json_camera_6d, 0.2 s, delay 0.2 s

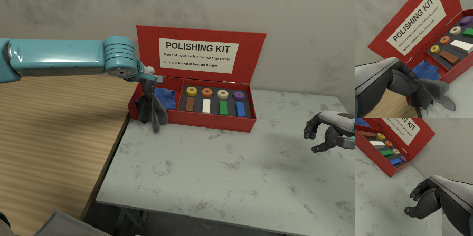R 375 65 480, 0 66 75, 10 -75 66, 28, tips 15 25 124, 21 68 125, 4 68 125. L -96 -79 593, 0 66 75, -14 74 -66, 0, tips 15 -41 123, 21 -55 125, 4 -55 125. Base. Head 20 49. Camera 1356, 0 -66 -75
{"right": {"position": [0.375, 0.065, 0.480], "rotation": [-0.995, -0.076, 0.065, 0.100, -0.748, 0.656], "gripper": 0.028, "thumb": [0.015, 0.025, 0.124], "index": [0.021, 0.068, 0.125], "middle": [0.004, 0.068, 0.125]}, "left": {"position": [-0.096, -0.079, 0.593], "rotation": [0.990, 0.105, -0.094, -0.141, 0.742, -0.656], "gripper": 0.000, "thumb": [0.015, -0.041, 0.123], "index": [0.021, -0.055, 0.125], "middle": [0.004, -0.055, 0.125]}, "base": [0.000, 0.000, 0.000], "head": [0.350, 0.850]}

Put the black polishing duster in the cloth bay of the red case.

{"right": {"position": [0.375, 0.065, 0.480], "rotation": [-0.995, -0.073, 0.064, 0.097, -0.748, 0.657], "gripper": 0.028, "thumb": [0.015, 0.025, 0.124], "index": [0.021, 0.068, 0.125], "middle": [0.004, 0.068, 0.125]}, "left": {"position": [-0.094, -0.086, 0.619], "rotation": [0.990, 0.106, -0.094, -0.142, 0.747, -0.649], "gripper": 0.000, "thumb": [0.018, -0.055, 0.117], "index": [0.020, -0.044, 0.120], "middle": [0.005, -0.050, 0.122]}, "base": [0.000, 0.000, 0.000], "head": [0.349, 0.850]}
